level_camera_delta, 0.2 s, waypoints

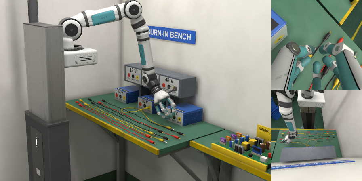R 205 665 1999, 47 77 -44, -82 20 -53, 26, tips 0 -21 147, 20 -6 147, 12 17 146, -13 17 147, -20 -7 147. Base. Camera 752, 0 25 97, 100 -1 0

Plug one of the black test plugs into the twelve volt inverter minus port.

R512506480500514500499t500500500i500500500m500500500r500500499l500501499 B500500500
